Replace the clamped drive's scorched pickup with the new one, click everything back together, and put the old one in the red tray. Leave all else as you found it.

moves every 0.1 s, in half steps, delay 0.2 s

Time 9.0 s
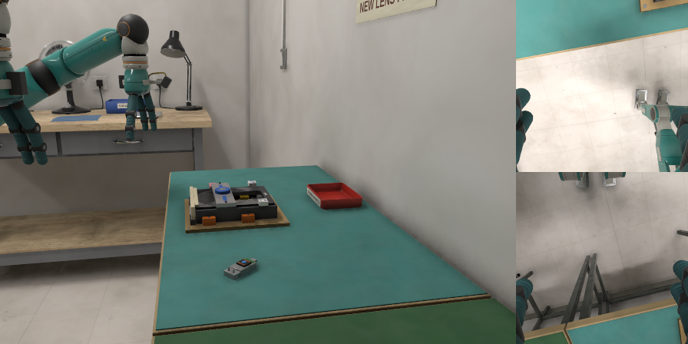C515 R410535391500600501504499600126t500425646i512574647m488574647e408490316 L426540500501600500497500400126t500575645i512426647m488426647e359509519

hold
R500494500e509512504 L500492500
R499478502e520522509 L498476499e503490502
R499460502500500497500e521516515 L500460500500500497500e507484505
R498450499e516504516 L499450502e514486505
R498448499e508496516 L499450502e514480500
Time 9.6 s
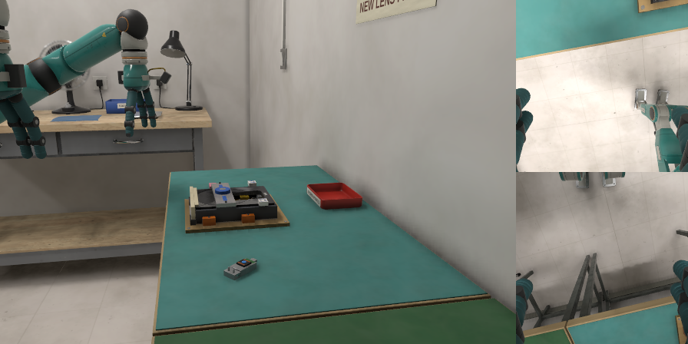C515 R409530391501600501503499600126t500425646i512574647m488574647e411492318 L426534500502600500497500400126t500575645i512426647m488426647e360508519

R500456500e504496515 L501454498e508468499
R502470501e504498512 L501470498e501464498
R503488502502500501500e503508510 L503490500500500503500e500474500
R503504500500500503500e506518509
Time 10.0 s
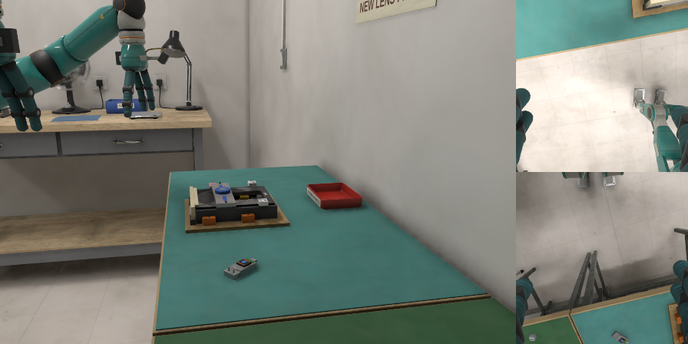C515 R409520391501600501504499600126t500425646i512574647m488574647e412491321 L426524500502600500497500400126t500575645i512426647m488426647e362501519

L502504501
hold
hold
hold
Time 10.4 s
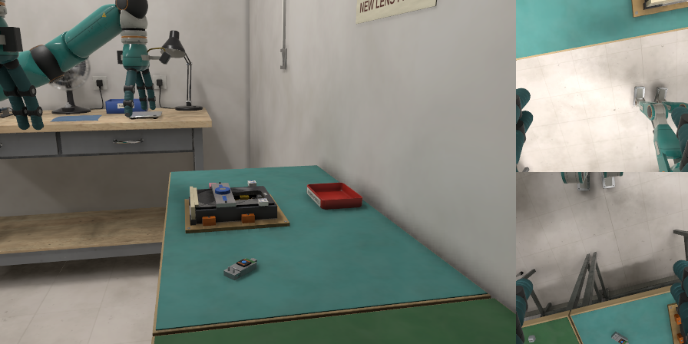C515 R410521391499600501504499600126t500425646i512574647m488574647e413494322 L426525500501600500497500400126t500575645i512426647m488426647e362501519

B503502501
B511506503
B521511506
B530517509
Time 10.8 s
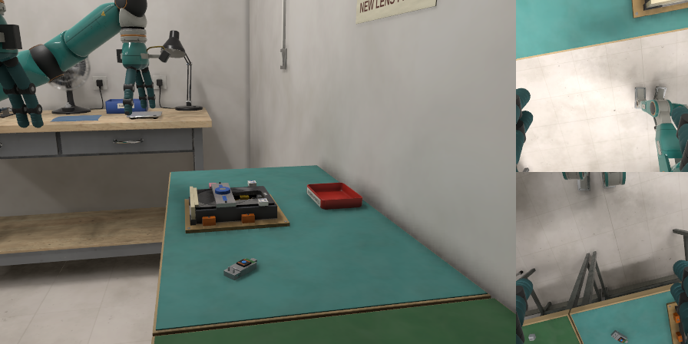C515 R411520392500600501503499600126t500425646i512574647m488574647e415494323 L427524501501600500497500400126t500575645i512426647m488426647e363500521

B538522511
B545525513
B550528515
B554531516
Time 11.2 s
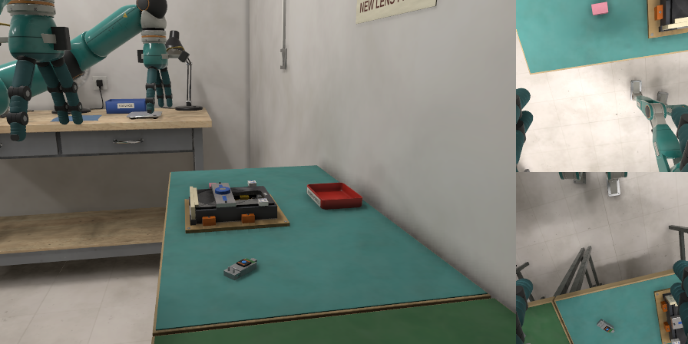C515 R427520404500600501500499600126t500425646i512574647m488574647e434494335 L440525514501600500501500400126t500575645i512426647m488426647e375500531

B555532517
B556532517
B555531517
B552530516
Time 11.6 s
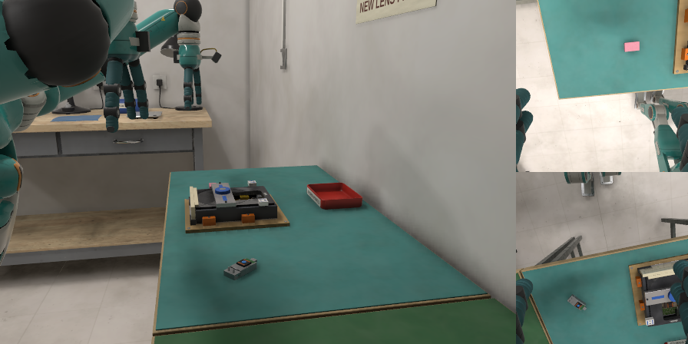C515 R451521423500600501495499600126t500425646i512574647m488574647e461494355 L458525534501600500506500400126t500575645i512426647m488426647e392500547

B548527514
B542524512
B534519510
B526514508
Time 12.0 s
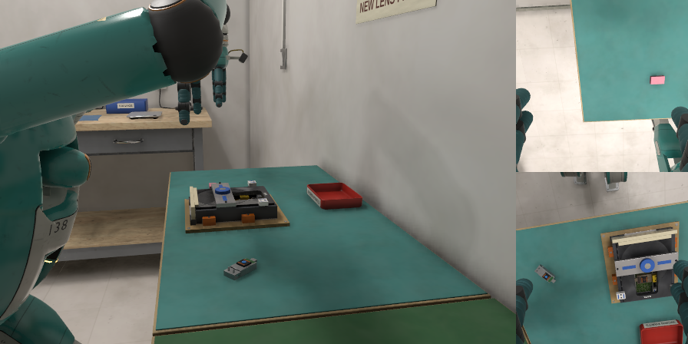C515 R472521441499600501490499600126t500425646i512574647m488574647e484494373 L474525552501600500510500401126t500575645i512426647m488426647e407500562

B517509506
B507504502
hold
hold
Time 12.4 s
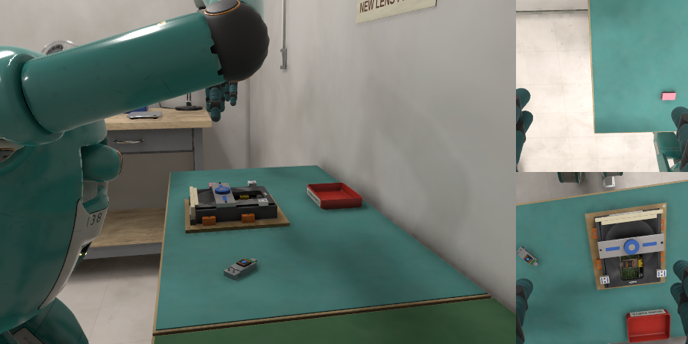C515 R479521448499600501489499599126t500425646i512574647m488574647e492494380 L479525559501600500512500401126t500575645i512426647m488426647e412500568

hold
hold
hold
hold
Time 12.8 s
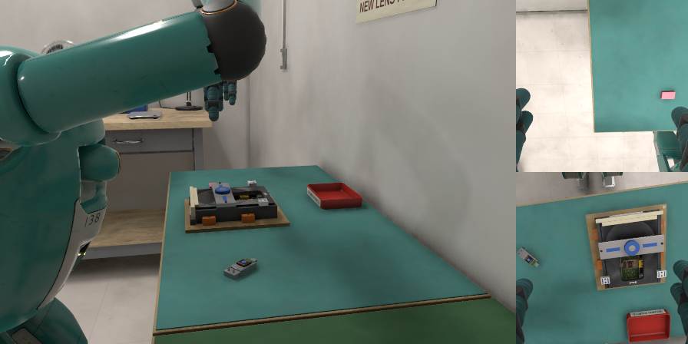C515 R478521448500600501489499599126t500425646i512574647m488574647e492494380 L478525558501600500512500401126t500575645i512426647m488426647e412500567

hold
R500508497500490500500t500506500i500494500m500494500e498492493 L498506487500492500500t500493500i500507500m500507500
R498518496500476500500t500512500i500488500m500488500e498488482 L495512473500482500500t500488500i500512500m500512500e484486499
R497530492500460500500t500511500i500489500m500489500e497486475 L491520455500470500500t500489500i500511500m500511500e483480498
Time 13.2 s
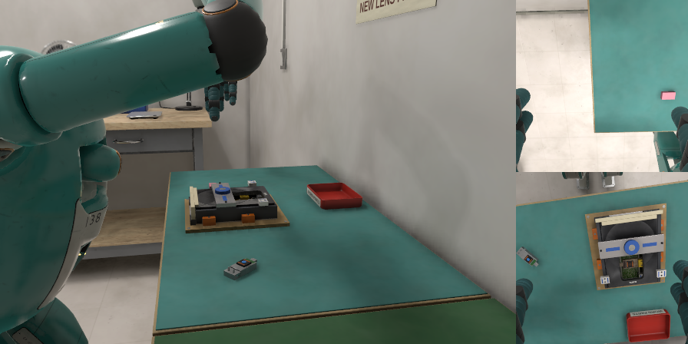C515 R479521447500600501486499599126t500427646i512572647m488572647e492493379 L478525557501600500515500401126t500573646i512428647m488428647e412500568

R497540489500446500500t500509499i500490499m500490499e495482468 L489524439500458500500t500491500i500511500m500511500e487488499
R497546486500438500500t500507500i500489500m500489500e495484468 L489532431500452500500t500493500i500511500m500511500
R497548486500434500500t500506500i500489500m500489500e502510477 L487534427500450500500t500494500i500511500m500511500
R497550486500430500500t500506500i500488500m500488500e510534484 L486534425499448501500t500494500i500511500m500511500
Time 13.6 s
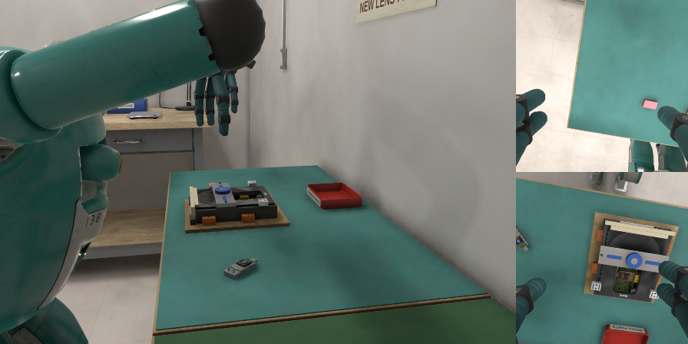C515 R478530445500600501450500586099t500440646i512557647m488557647e491490373 L476531545501600501542500409099t500560646i512443647m488443647e409498567

R498552487500430500500t500507500i500489500m500489500e511542488 L487534427499448501500t500494500i500511500m500511500
R498550487500432500500t500507500i500489500m500489500e510542487 L488532425500448500500t500493500i500511500m500511500
R497550486499432501500t500508500i500490500m500490500e508542489 L487532424500446500500t500492500i500511500m500511500
R497550486500430500500t500509500i500495500m500495500 L487532424500446500500t500491500i500505500m500505500
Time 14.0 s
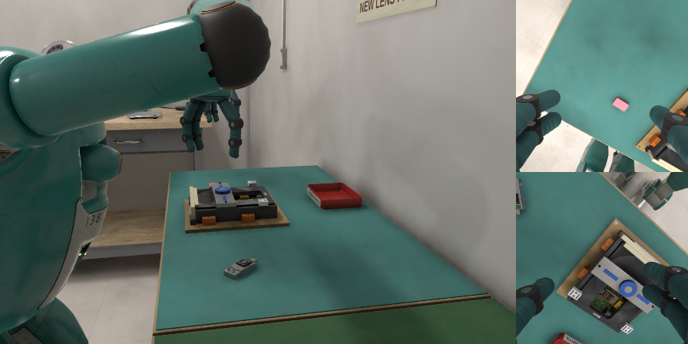C515 R478541442500600501413500549077t500448646i512543647m488543647e494498370 L473539528500600501574500432078t500552646i512457647m488457647e414501568

R497550486500432500500t500509500i500496500m500496500 L486534425500448500500t500491500i500504500m500504500
R498542487500440500500t500509500 L486534425500448500500t500491500
R497538489500450500500t500502499i500495499m500495499 L487534424497448500500t500499499i500505499m500505499
R497538492500464500500t500515497i500485497m500485497 L488534425497448500500t500485497i500514497m500514497
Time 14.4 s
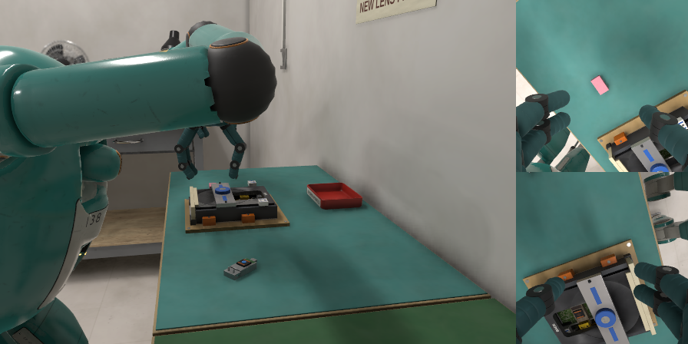C515 R477551439500600500400500501061t500459646i512537647m488537647e495507367 L470546511500600501594500467061t500541646i512463647m488463647e425508566

R498540496500476500500t500505500i500497500m500497500 L489532428500448500500t500495499i500503499m500503499
R499540499500488500500t500500501i500504501m500504501 L489528437500454500500t500499501i500496501m500496501
R500534500500496500500t500495501 L490526446500462500500t500504501
R500520500 L493528461500472500500
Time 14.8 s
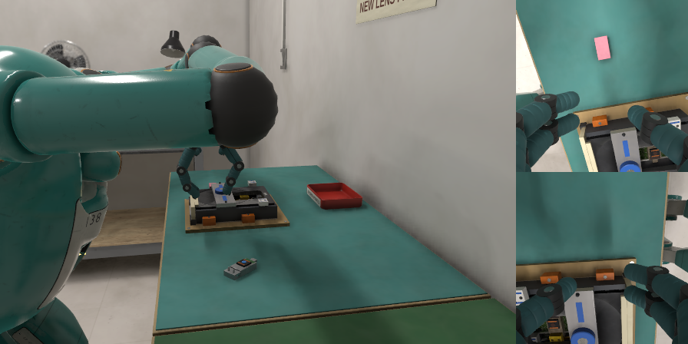C515 R477560438500600500402500481048t500466645i512531646m488531646e495514366 L468553495500600500600500503049t500534645i512469646m488469646e438514561

Ri500502500m500502500 L497534475500480500500
L495536487
L498534496
L500520500
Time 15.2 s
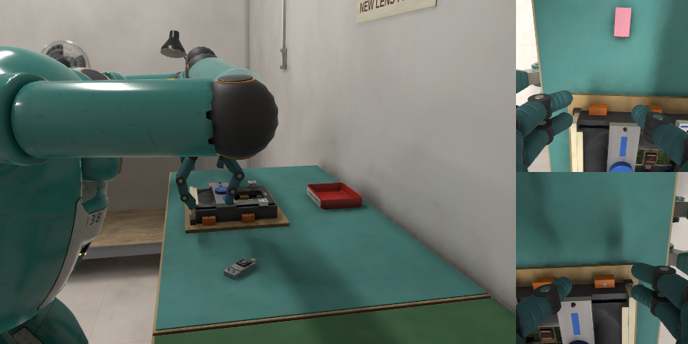C515 R477563438500600500402500481055t500463645i512535647m488535647e495515366 L467560489500600501598500519055t500537645i512465647m488465647e444519558

L500506500
hold
hold
R501512501 L504512493497498500500
R503524503 L505526486496498499500
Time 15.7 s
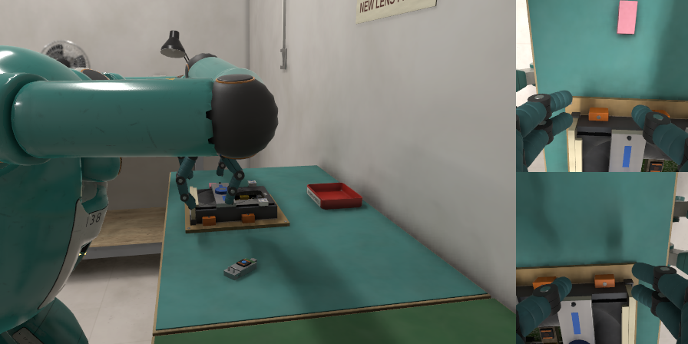C515 R477563438500600500402500481056t500463645i512536647m488536647e495515366 L467563489500600500598500519055t500537645i512465647m488465647e444520558

R503530503 L504534487
R502530504 L503532491
R499522510 L503522489
R496510518 L502510483
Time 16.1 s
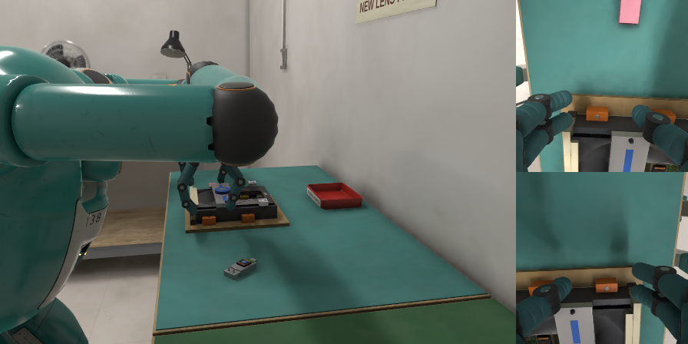C515 R477568439500600500402500481056t500463645i512536647m488536647e495519366 L468569486501600499598500520055t500537645i512465647m488465647e445525557

R496504521 L504502479
R496500521 L504498479
R496492518 L504492482
R496486518 L504486482m500499500
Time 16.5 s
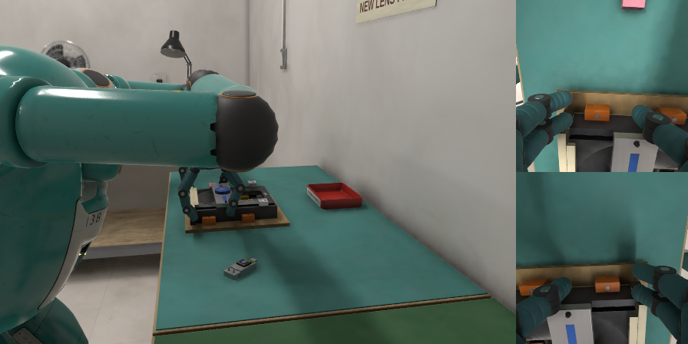C515 R477570441500600499402500480056t500463645i512536647m488536646e495520369 L468571484500600500598500519055t500537645i512465647m488465647e448527554

R496480516506504500500 L505480483
R495476514e500482506 L504478484
R495480509e500482503 L498480490
R496484504 L497484497m500501499
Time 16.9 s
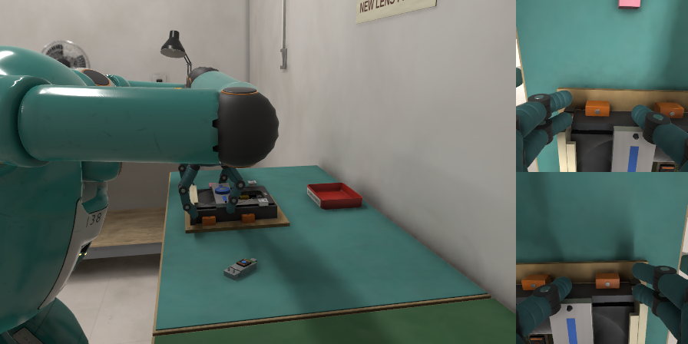C515 R477568441500600499402500478056t500463645i512536647m488537647e495517369 L468568483500600500599500517056t500537645i512465647m488463647e449525554

R496490504 L498490496
hold
hold
Rm500499500
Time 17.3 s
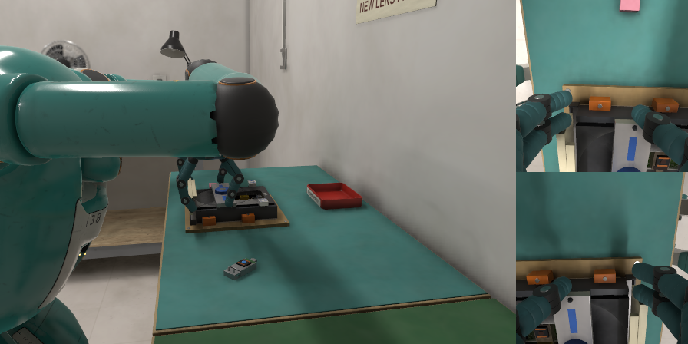C515 R476565441500600500402500479056t500463645i512536647m488537647e495516369 L468565484501600499598500518056t500537645i512465647m488464646e448524554

R499494507 L501496496499496499500
R499482507 L501484496
R499470504m500499500 L501470493m500501501e507476496
R501466493 L502464483e515464490
R502468480 L505468472e526464478
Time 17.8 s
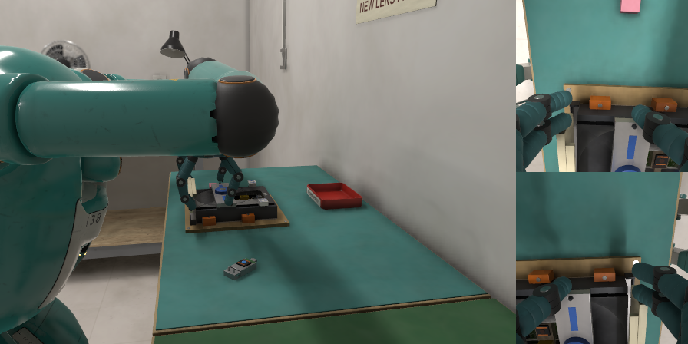C515 R476563441500600500402500480056t500463645i512536647m488536647e495514369 L468563484501600499598499518056t500537645i512465647m488464646e449521554

R503480465 L509482453e542480465
R506492448m500499499 L511492436e554484449
R510498426 L514498416e566480428
R511498411 L515500398500496500500
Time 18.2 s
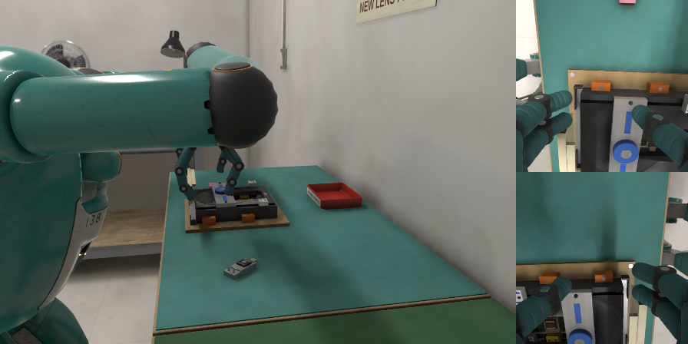C515 R477558434500600500402500480056t500463645i512536647m488536647e494512360 L469558477501600499598499518055t500537645i512465647m488464647e457516547

R511500402 L515500389e574486397
R511500399500502500500 L516498388e561472398
R512498401m500500501 L517498389m500500499e551478394
R511498402 L517498389e543490392
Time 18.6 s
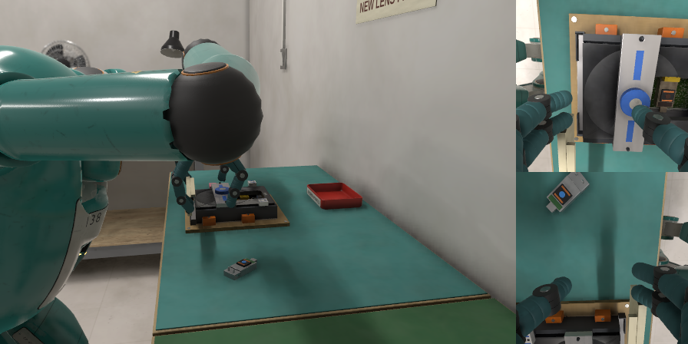C515 R480558414500600501402500480055t500463645i512536647m488535646e487512337 L472558456500600501598500519055t500537645i512465647m488464647e472512527

R511500408499502501500 L516498394497498500500
R509502415 L513500402
R507506432 L511506419m500499500
R505512449 L509514436499496499500
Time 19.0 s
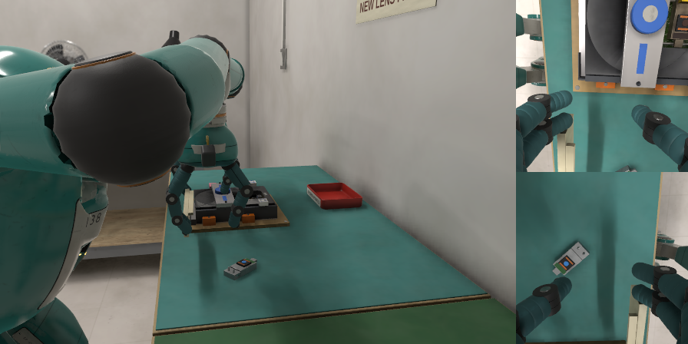C515 R483558392500600500402500479056t500463645i512536647m488536647e472509316 L475558434500600501598500518055t500537645i512465647m488465646e480511506

R502528472 L508528457
R501544487 L504542473
R500550497 L503550486
R499548504 L501548490m500499501
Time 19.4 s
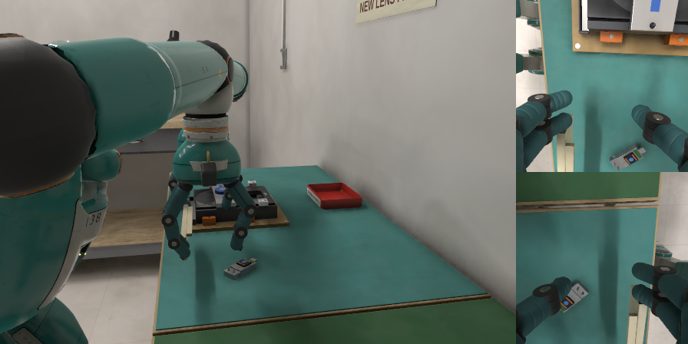C515 R485563381500600499402500479056t500463645i512536647m488536647e464510309 L477563424500600501598500518055t500537645i512465647m488464646e481514497

R497538506 L501538493
R497526506m500499499 L501524493
L501512493
hold
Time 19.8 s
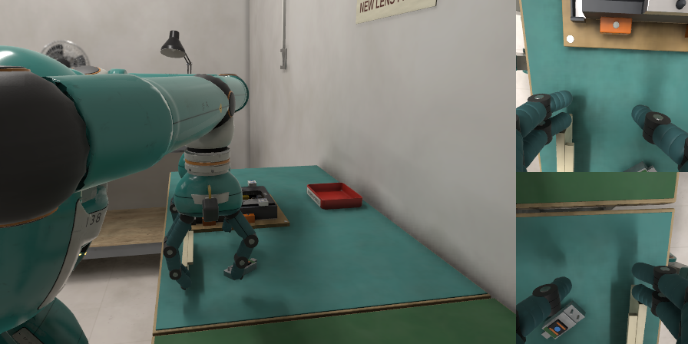C515 R485572380500600499402500480056t500463645i512536647m488536647e464513308 L477573423500600501598500519056t500537645i512465647m488463647e481519497

R499502507
hold
Rm500500501 L501502496m500501500
R500500497 L500500503
R501498490m500500501 L499498513
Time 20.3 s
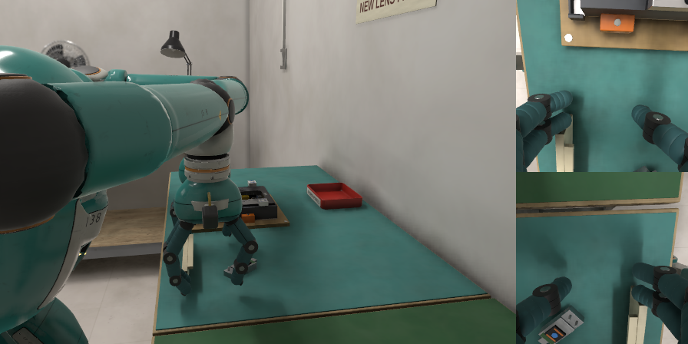C515 R485573380500600499402500480056t500463645i512536647m488536646e464513308 L477573423500600500598500518056t500537645i512465647m488464647e481519497

R501492487 L497492514
R501482490500502500500 L499480510
R501468496 L500462506
R503458500500504500500 L502448504
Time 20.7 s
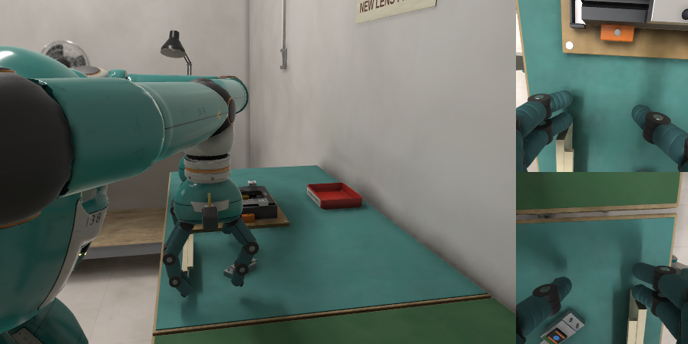C515 R485572378500600500402500480056t500463645i512536647m488536647e462511307 L476572425500600500598500520055t500537645i512465647m488464647e481518500

R504460507500510500500 L503446511
R507468515500518500500 L502450524500500503500
R512482525500528500500e527500521 L504468540
R515494534501538501500e533504526 L508484558
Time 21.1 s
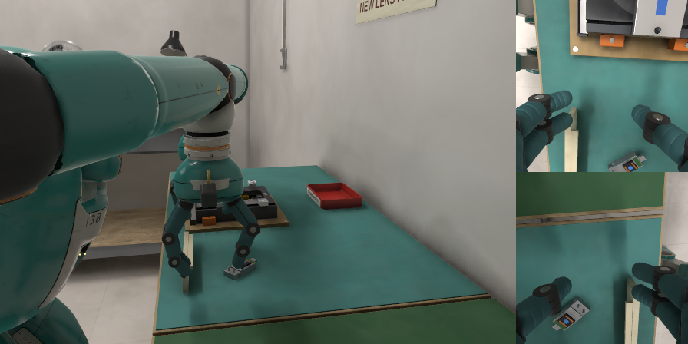C515 R486563379500600500401500486056t500463645i512536647m488536647e463509308 L477561427500600500598500520055t500537645i512465647m488464647e480512502

R521500542500550503500e543508536 L512494578500500503500
R524500550500560503500e550516546 L512498592
R524500553500562500500e548514546 L512500597499500504500
R522502549500558500500 L512502595500500506500
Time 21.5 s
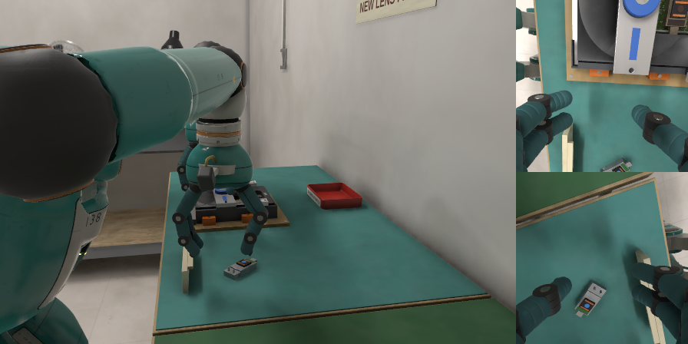C515 R489562387499600501402498519056t500463645i512536647m488536647e472511316 L478558442498600500598502520055t500537645i512465647m488464647e476511518

R519502541500550500500 L510500576
R513506532501538501500 L508502555
R509518522501526501500 L505508532
R507532513500516500500 L502512516
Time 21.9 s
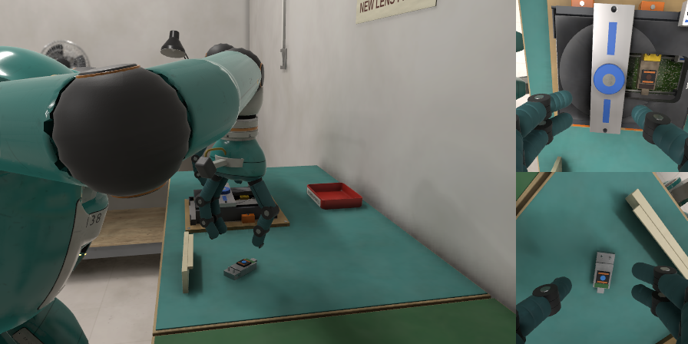C515 R494562398498600501417498556056t500463645i512536647m488536647e480513324 L480558460496600499598504520055t500537645i512465647m488464647e468512534

R503538506500508500500 L502510504
R501534501
R500522500 L499500499499500501500
hold
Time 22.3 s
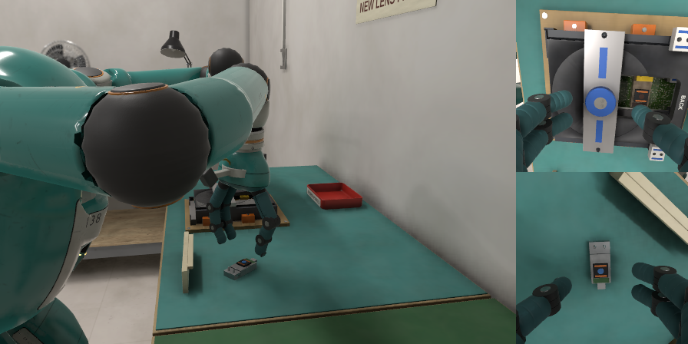C515 R495569400497600502424497565056t500463645i512536647m488536647e481517326 L481560464496600499598504520055t500537645i512465647m488464647e467513536

L500500500500500500500
hold
R500502500t500504500i500496500m500495500
R500512500t500512500i500489500m500489500
R499524499501502499500t500511498i500492498m500492498
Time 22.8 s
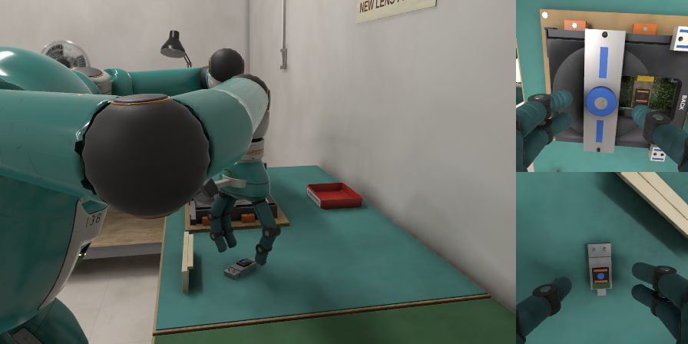C515 R495571400498600502424497565055t500463645i512536647m488536647e481518326 L481560464496600499598504520055t500537645i512465647m488464647e467513536

R499526499t500502500i500498500m500497500
R500522500t500502500i500498500m500498500
R500514500t500517495i500486497m500486497
Rt500502500i500498500m500497500
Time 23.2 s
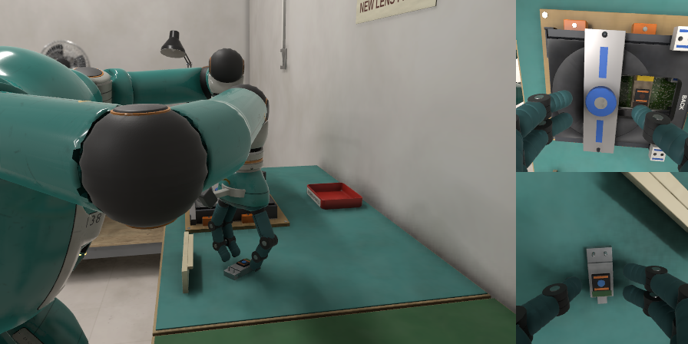C515 R495576400498600503425497566039t500472645i512528646m488528646e480520325 L481560463496600499598504520055t500537645i512465647m488464647e467513536

Rt500508498i500493499m500493499
R500500500t500493503i500504502m500505502
Rt500500502i500499501m500498501
Rt500501502i500492501m500497501
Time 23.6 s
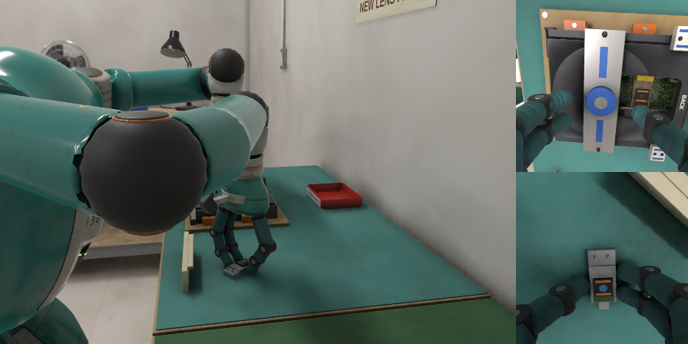C515 R495577400498600503425497566023t500480643i512521645m488520646e480521325 L481560464496600499598504520055t500537645i512465647m488464647e467513536

R500498500t500504500m500495500
Rt500505500i500495500m500495500
Rt500501500i500501500m500495500
Rt500504499i500496499m500498499
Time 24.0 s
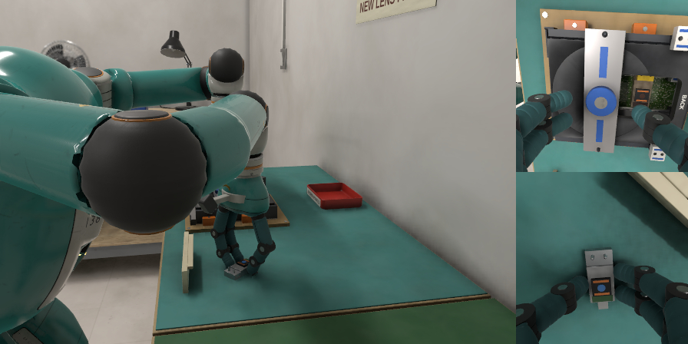C515 R495576400498600502425497566021t500479646i512517647m488519647e480521325 L481560464496600499598504520055t500537645i512465647m488464647e467513536

Rt500509497i500491497m500495498
Rt500514495i500488496m500491497
Rt500514494m500490496
R500490500i500488496
